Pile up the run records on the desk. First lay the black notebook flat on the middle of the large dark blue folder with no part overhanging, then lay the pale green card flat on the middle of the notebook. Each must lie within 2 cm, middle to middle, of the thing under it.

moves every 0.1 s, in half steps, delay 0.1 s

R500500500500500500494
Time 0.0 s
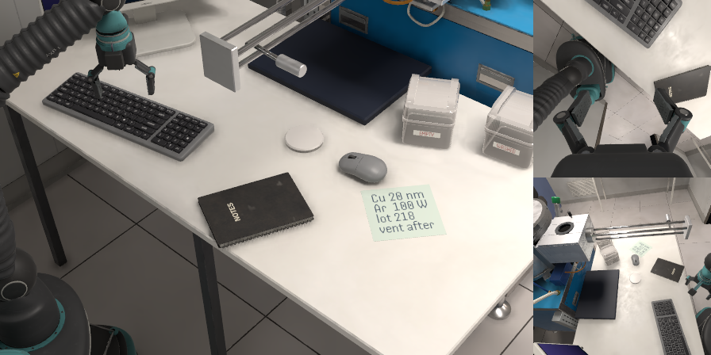C543 R417751588500600500600500504096e343743552

R510510497502508497500
R525524493504522491489
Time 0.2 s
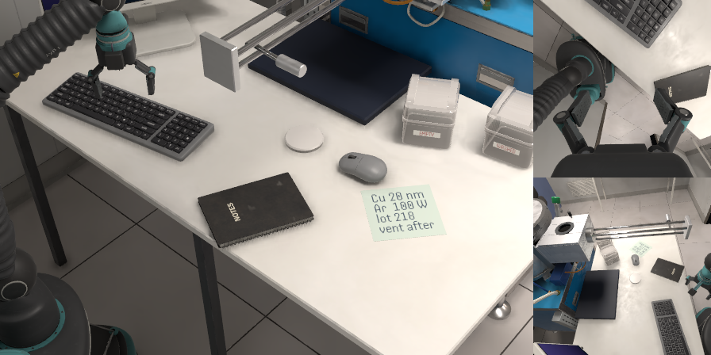C543 R419753587502600501600498500096e342743552

R535532488507532487500
R539534486508536486483
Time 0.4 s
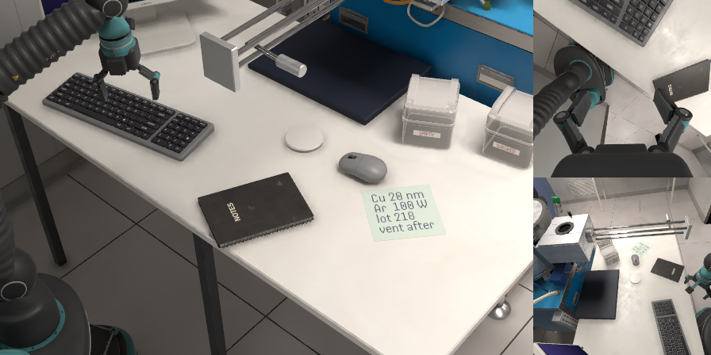C543 R423757586506600503599494487082e341743551

R539532486509536487500
R536528487508536489495
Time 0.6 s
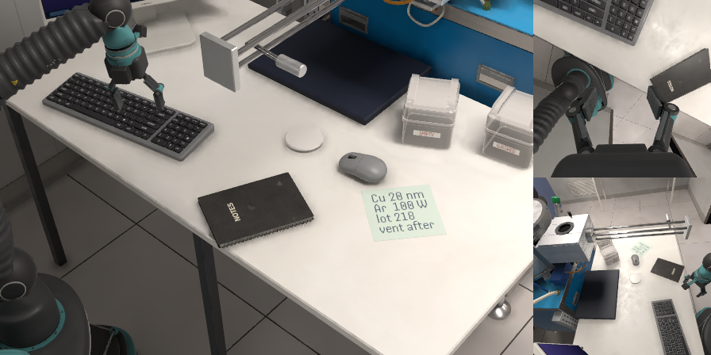C543 R427760585511599505596491474077e339743550

R536526487510536490500
R535526486511536491495
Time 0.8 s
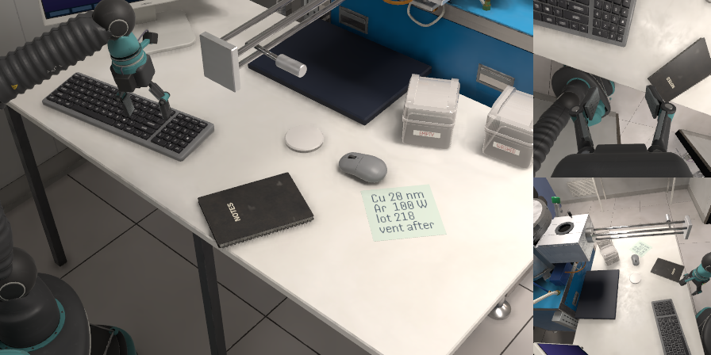C543 R430762584514599507593489464074e338743550

R532524486511538491500
R532520486511538491495
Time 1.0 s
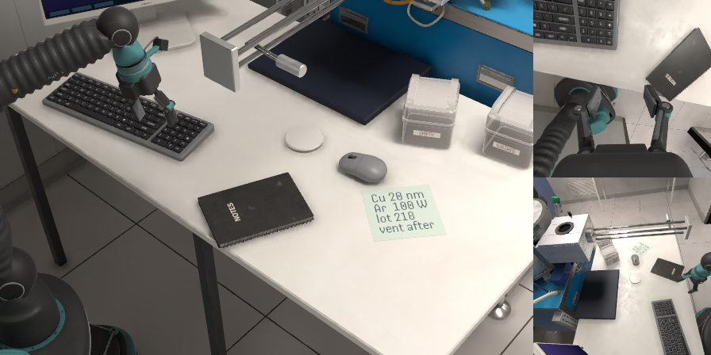C543 R433765582518598509587488451069e337743550

R530518485513536492500
R530518485515536493496
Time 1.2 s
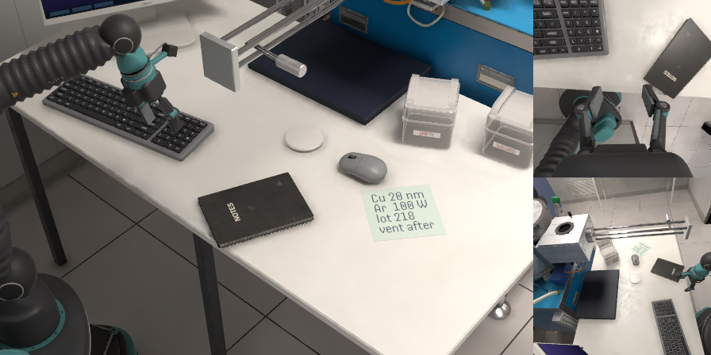C543 R437767581522597511579489440064e337743550

R529516486515536493500
R529514486513536495495
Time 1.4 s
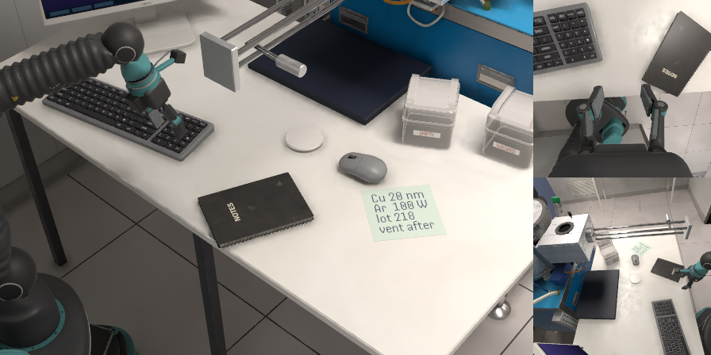C543 R441769579526596513567492427058e336743550

R528514485513536495500
R528514485513536495496
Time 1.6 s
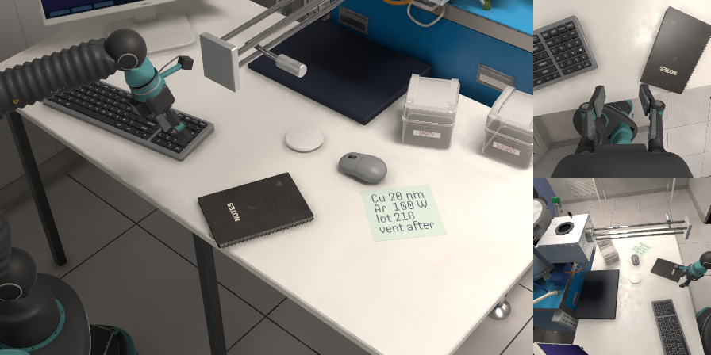C543 R444770577530594514557495418053e336743550

R528512485515536496500
R528512485515536496495
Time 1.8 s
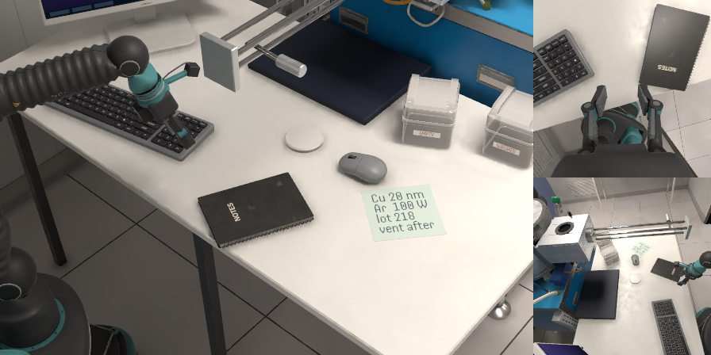C543 R446771576532594515548498412051e336743550

R528512485515536496500
R528512485515536496496
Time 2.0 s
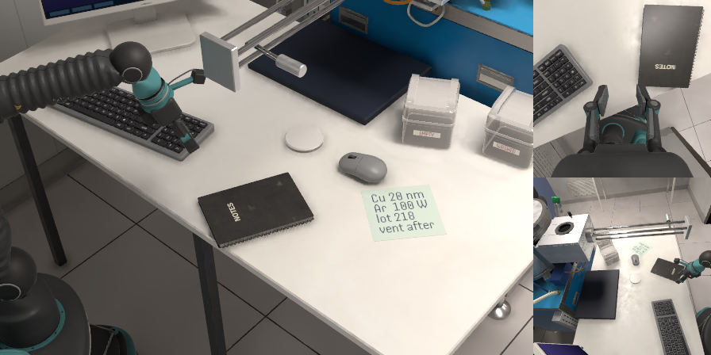C543 R450773574536592516533504406044e336743550

R528512485517536497500
R526512484517536497496
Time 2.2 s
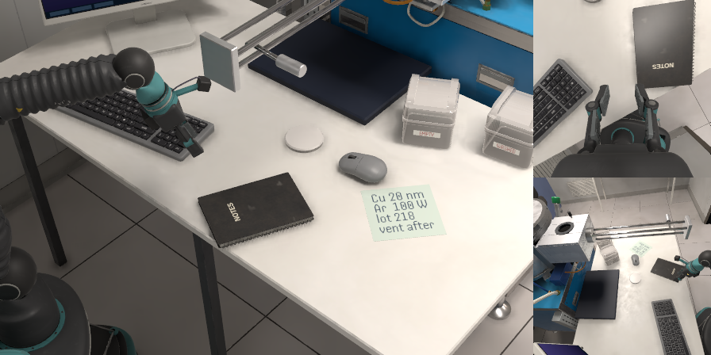C543 R452774573538591517523508403042e337743550

R527512483518534496500
R528512485520534497495
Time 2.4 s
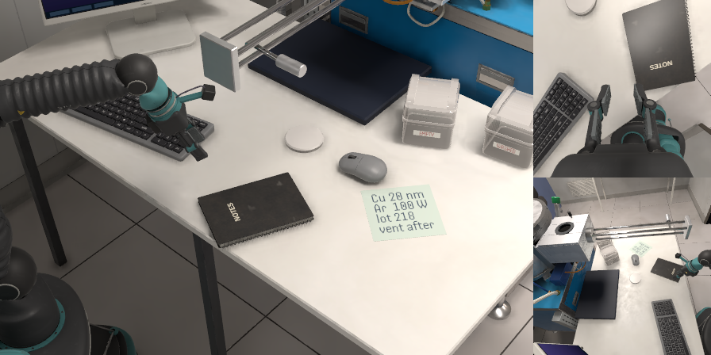C543 R456776571542589518508516402036e337743551

R528512485520534497500
R528512485520534497496
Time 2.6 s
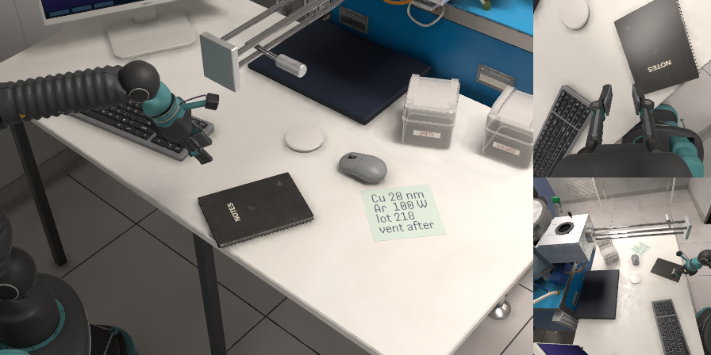C543 R459777570545587519496523403031e338743551

R528512485520534497500
R528512485520534497495
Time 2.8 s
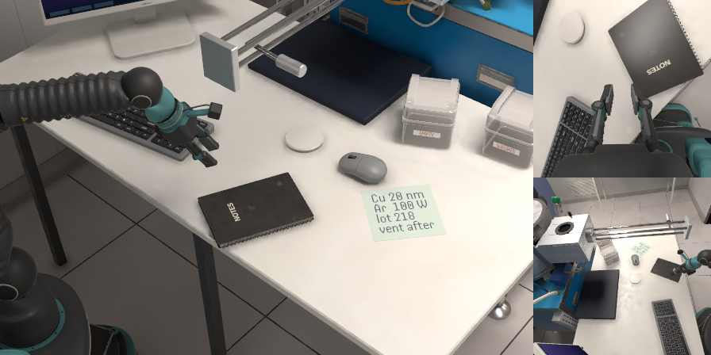C543 R462778568548586519484530406027e338743551

R528512485521534498500
R527512483521534498496
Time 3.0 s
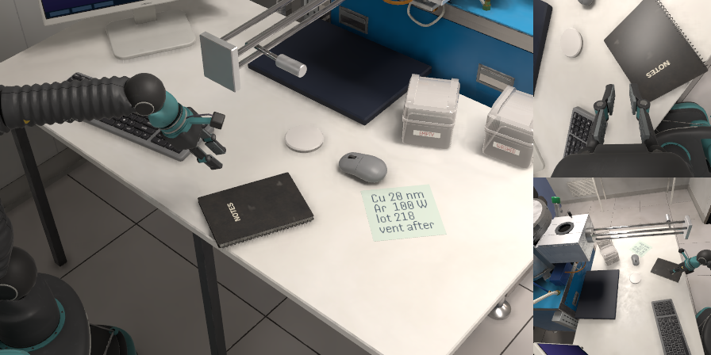C543 R465780566551584520472538412022e339743551

R529512484521532498500
R528512485521532498495
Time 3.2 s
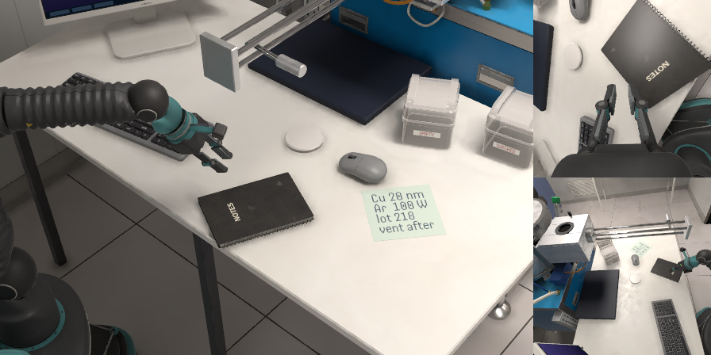C543 R468781565554582520463545419018e340743551

R528512485524532497500
R526512484524532497496
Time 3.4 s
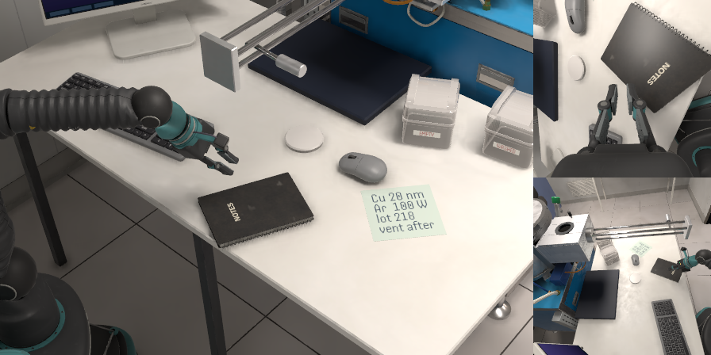C543 R471782563556580521454552428013e341743551

R528512485524530497500
R528512485524530497497
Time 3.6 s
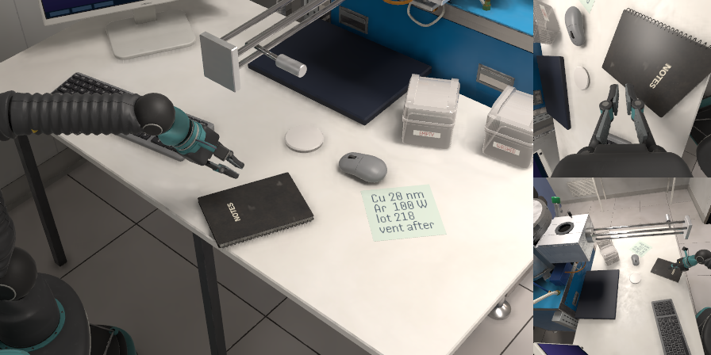C543 R473783562559578521448556436011e343743551

R528512485526530499500
R526512484526530499494
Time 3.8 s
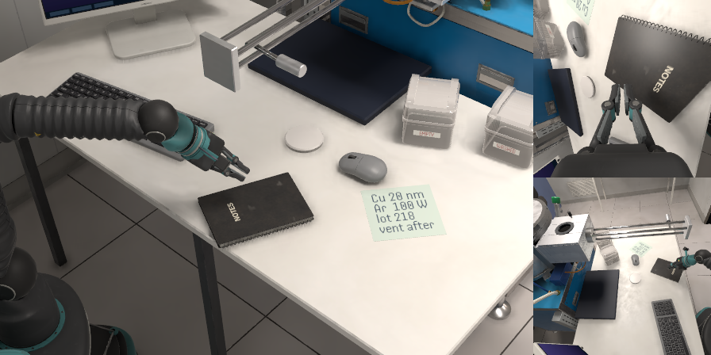C543 R477785560562576522440563451003e344743551

R526516484526530499500
R528522485526530499500
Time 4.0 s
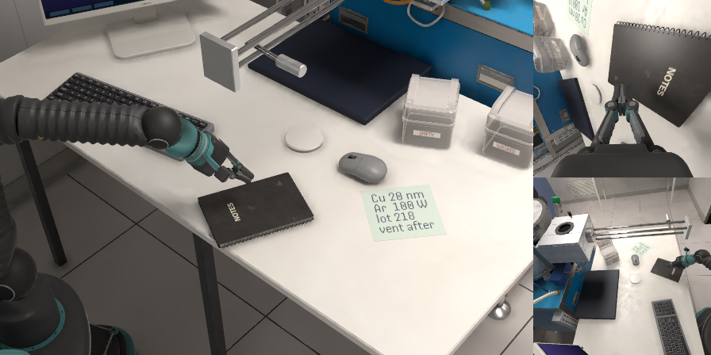C543 R479786559564574522437566460000e345743551

R524536487521524498500
R517548490516518499500
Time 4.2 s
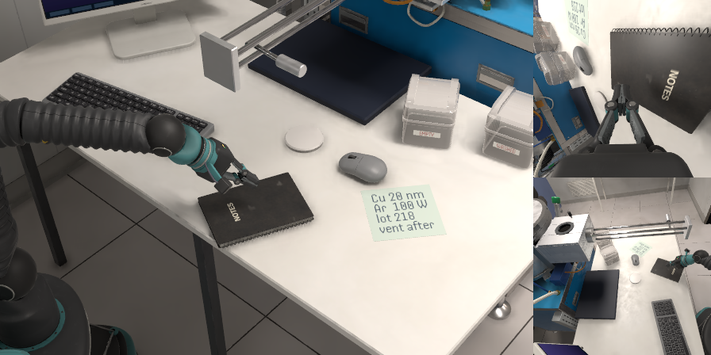C543 R482790557566572522434569472000e347743551

R509540494508510499500
R504520498
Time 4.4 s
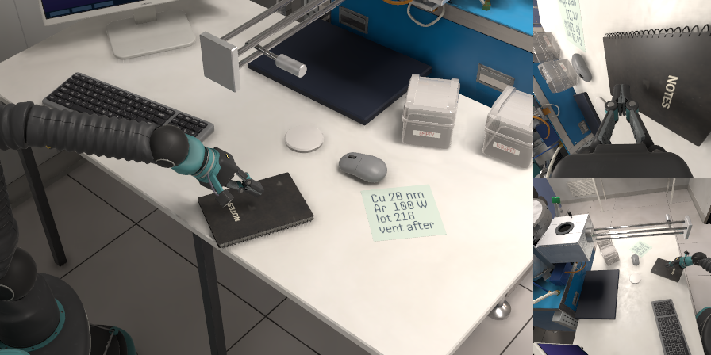C543 R483795557567571522433570478000e348743550

hold
R498500499500500500500
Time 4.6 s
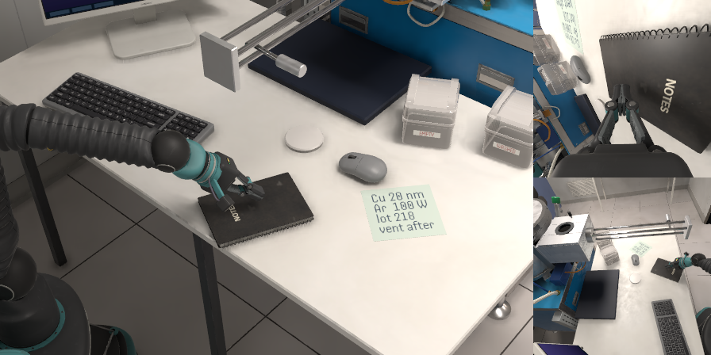C543 R483795557567571522433571478000e348743550

hold
R500502500
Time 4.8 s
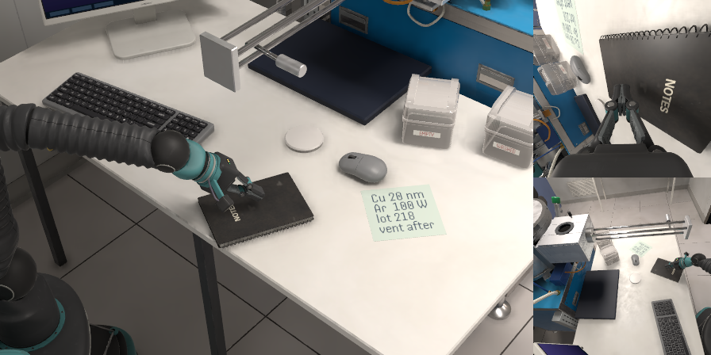C543 R483795557567571522433571478000e348743550

R499512502
R497524500
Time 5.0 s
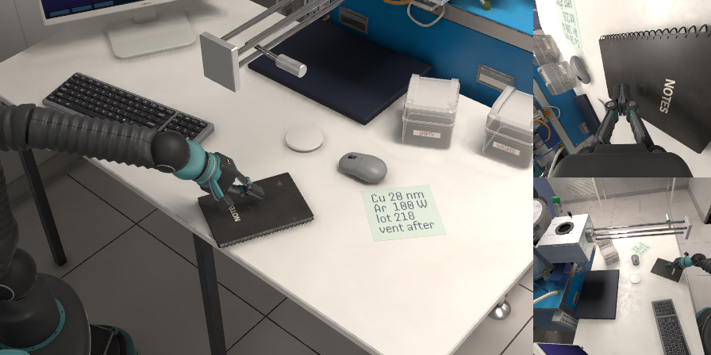C543 R483796557567571522433571478000e348743550

R497528500
R497524498
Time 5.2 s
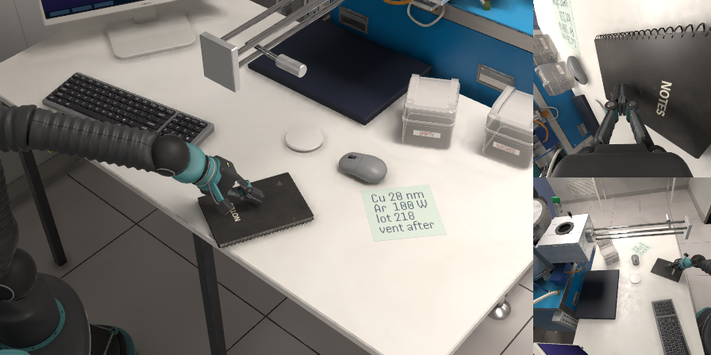C543 R482800557567571522433571478000e348743550

R494514491500498500500
R492504480500494500500
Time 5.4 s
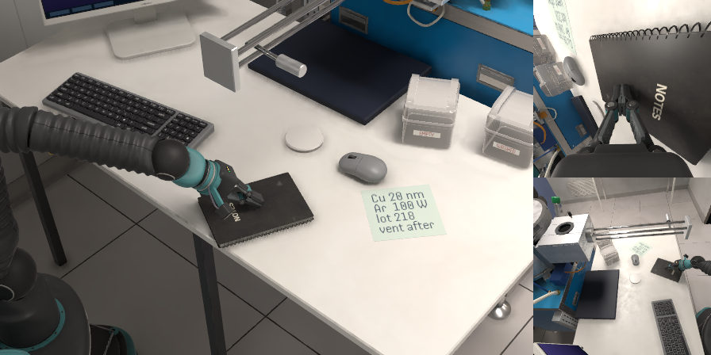C543 R482800556567570522433571478000e348743550

R487504466500490500500
R484504454500488500500
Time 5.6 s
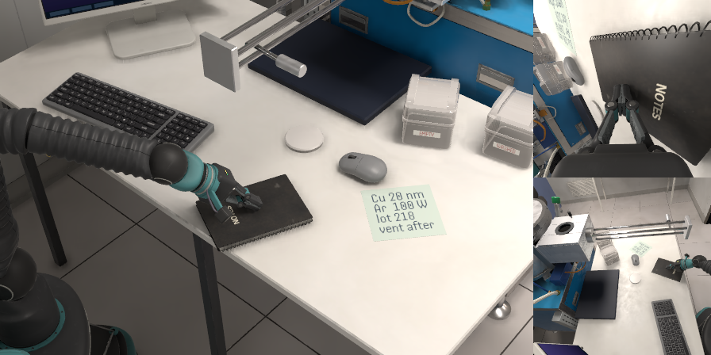C543 R480800552567570526435571475000e348743550

R480504446499486502500
R481504444499484502500
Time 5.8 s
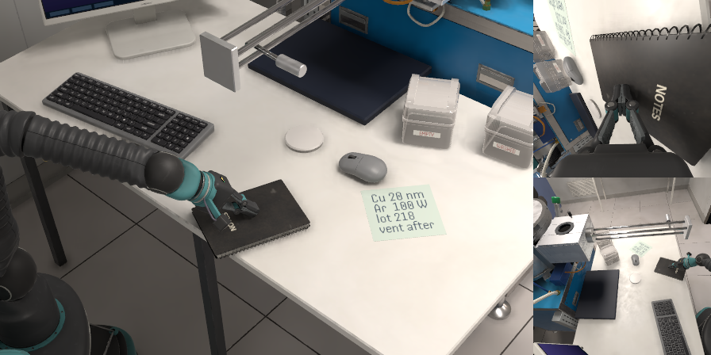C543 R478800546565570529436571471000e347743550

R485504452499486502500
R488504465499490502500
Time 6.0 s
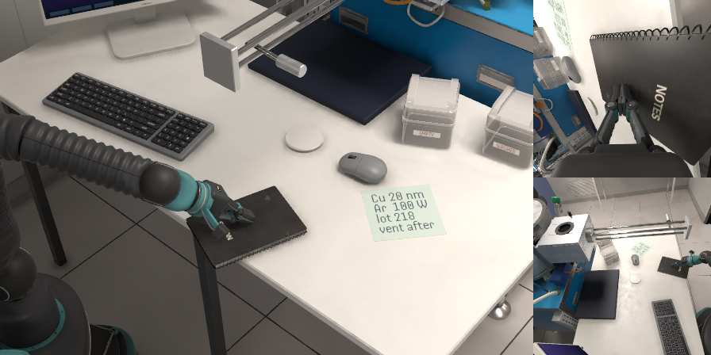C543 R477800541564570532437571468000e348743549

R493504483
hold
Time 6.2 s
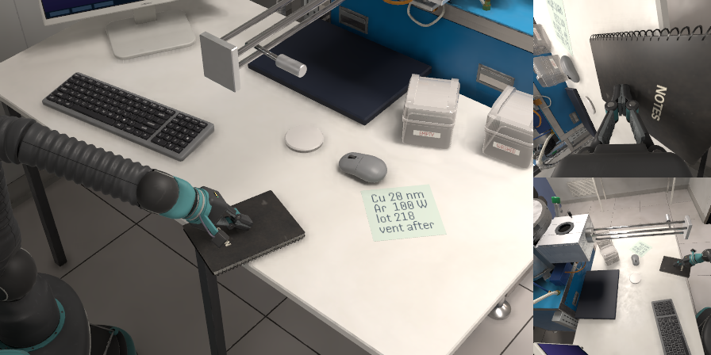C543 R476800540563570533438571467000e348743548

hold
R489482492503500495510
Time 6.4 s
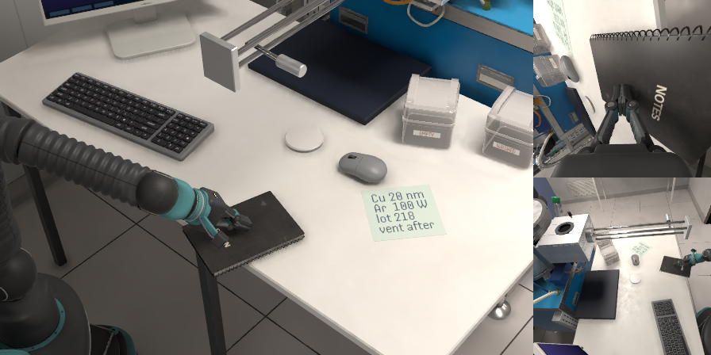C543 R476800540563570533438571467000e348743548

R474462484507500487515
R448462473511498478500
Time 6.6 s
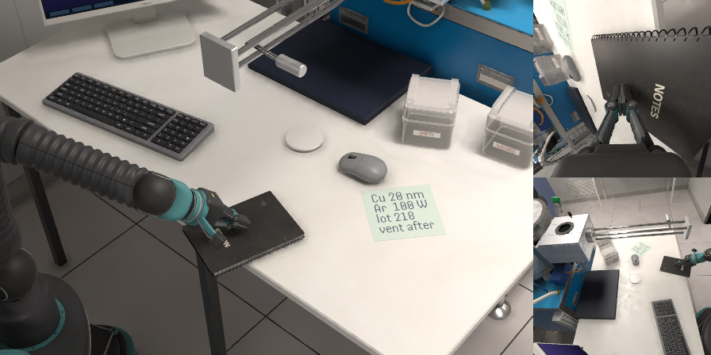C543 R474797538566567535441574469000e345743549

R429484462514498470526
R419494455516498467500
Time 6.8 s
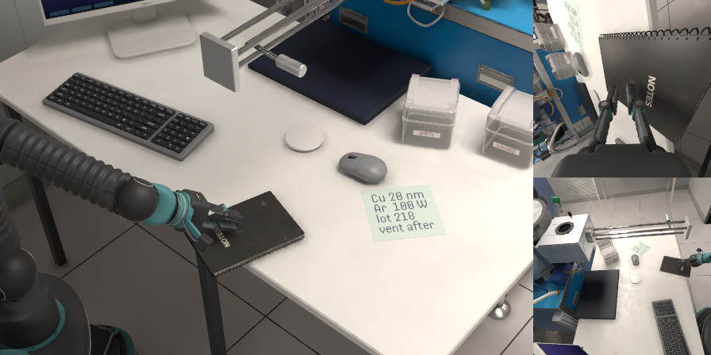C543 R466795534572558538449582473026e338743552

R420500458518498468513
R429508462518498468500
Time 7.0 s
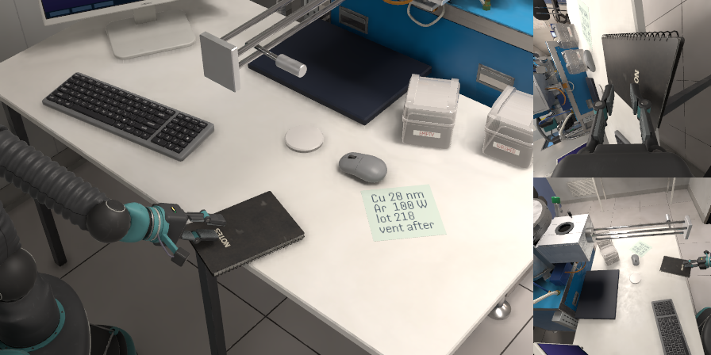C543 R458794529578546542459589478034e334743555

R442516468518498468518
R457528477516498470500
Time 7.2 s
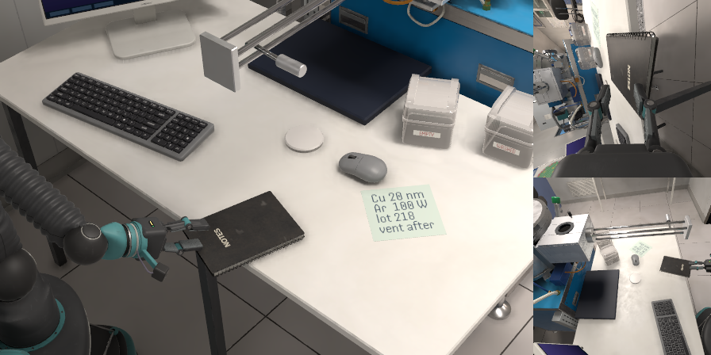C543 R451796526583534545470594484047e333743557

R472538485516498470515
R484542491515498472500
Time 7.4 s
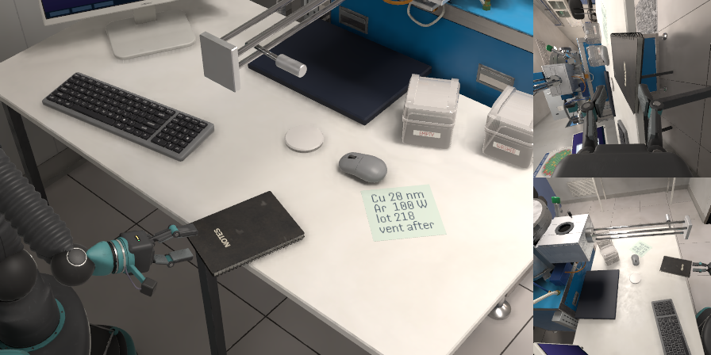C543 R448800524585522547481598490060e336743555

R490538493513500475500
R495524497508500486500
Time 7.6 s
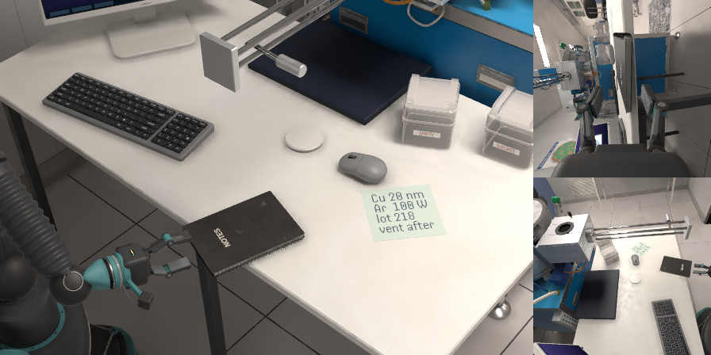C543 R447804523587511548490599495062e340743551

hold
hold
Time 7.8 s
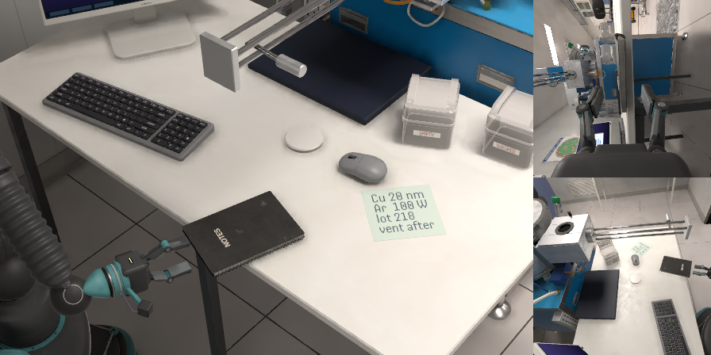C543 R447805523587509548492600496062e341743550

hold
R521494512500500500496
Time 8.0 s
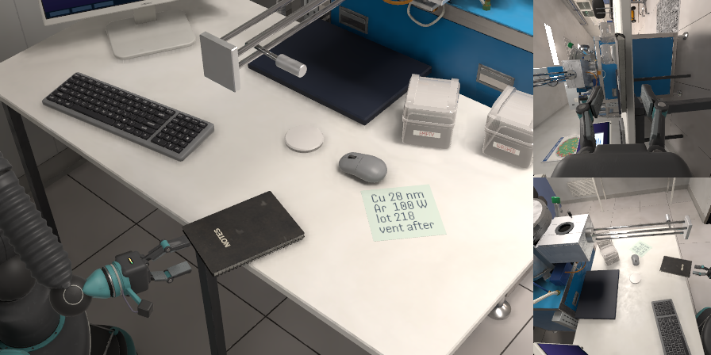C543 R447805523587509548492600496062e341743550

R538488522500500500492
R546488525
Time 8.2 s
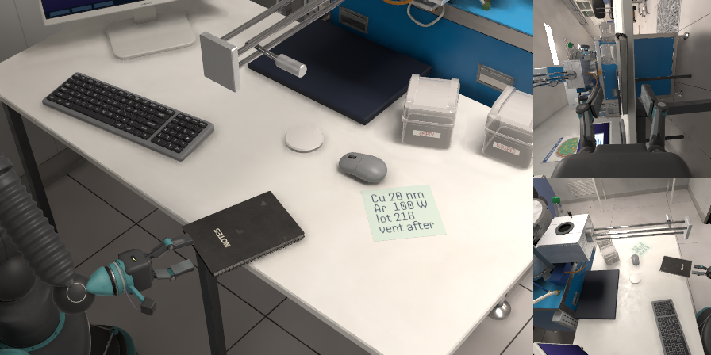C543 R451804525587509548492600496062e341743550

R541488522500500500464
R525490513
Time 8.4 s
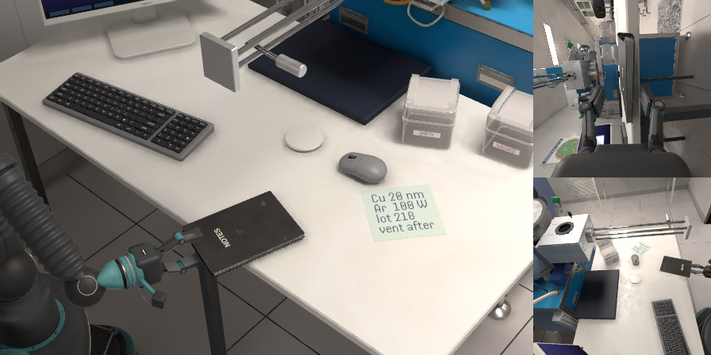C543 R456802528587509549492600496031e342743549

R508492506
R500494500
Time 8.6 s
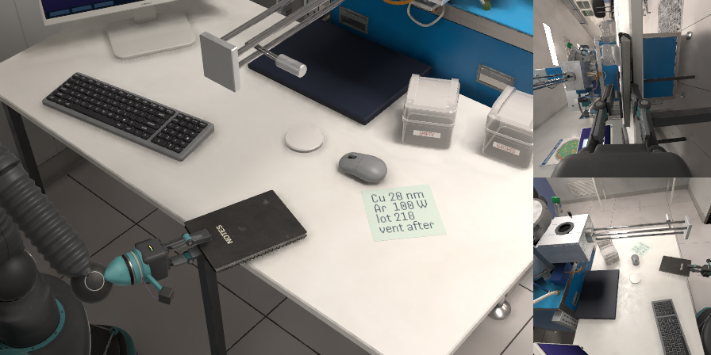C543 R456802528587509548492600496026e342743549

hold
R500498500500500500474
